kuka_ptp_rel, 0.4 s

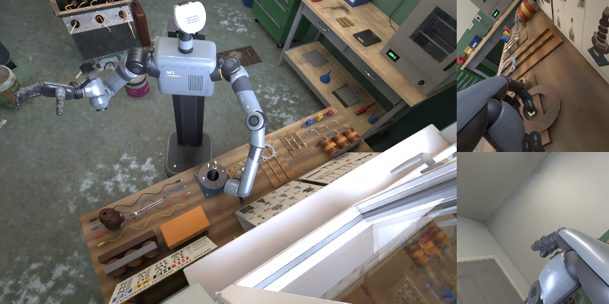R joints -7 42 23 139 -31 -55 130, 453 -461 629, 98 -8 17, -15 -89 43, 96, tips 17 -13 122, 29 106 123, 6 107 125, -18 107 121. L joints 71 42 -108 49 -83 91 -32, 515 320 33, -14 -5 -99, 65 -76 -5, 17, tips 17 -23 108, 26 -69 109, 6 -44 75, -13 -40 67. Torso joints 743. Base. Camera 987 66 1344, -46 13 -88, 4 99 12

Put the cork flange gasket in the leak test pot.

R: PTP_REL {A1 0.06, A2 0.04, A3 -0.07, A4 -0.01, A5 -0.02, A6 -0.06, A7 -0.01}
L: PTP_REL {A1 -0.61, A2 -0.58, A3 -0.05, A4 -1.08, A5 -0.05, A6 -0.40, A7 -0.42}
L: GRIP(17.9)
L: SET_index({index_x -0.2, index_y -1.1, index_z -0.1})
